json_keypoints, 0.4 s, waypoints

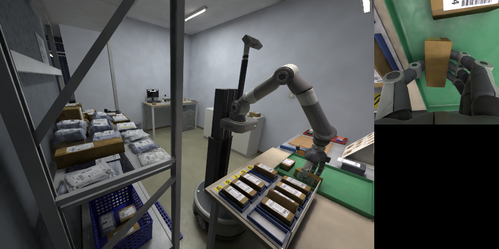R 576 39 897, -1 -1 -100, 17 99 -1, 49, tips 0 -37 175, 30 35 178, 0 35 178, -30 35 178. Base. Camera 698 -1014 1434, -76 57 -31, 59 81 3
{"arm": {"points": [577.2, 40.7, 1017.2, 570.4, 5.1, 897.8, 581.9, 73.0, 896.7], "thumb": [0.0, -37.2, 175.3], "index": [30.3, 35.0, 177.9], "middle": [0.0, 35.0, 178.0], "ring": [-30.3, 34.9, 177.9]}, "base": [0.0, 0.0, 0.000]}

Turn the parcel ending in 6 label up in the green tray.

{"arm": {"points": [585.1, 94.8, 1014.9, 575.0, 33.7, 908.7, 583.0, 84.3, 892.4], "thumb": [0.0, -22.8, 172.1], "index": [30.3, 27.2, 176.6], "middle": [0.0, 26.0, 176.0], "ring": [-30.3, 27.1, 176.6]}}
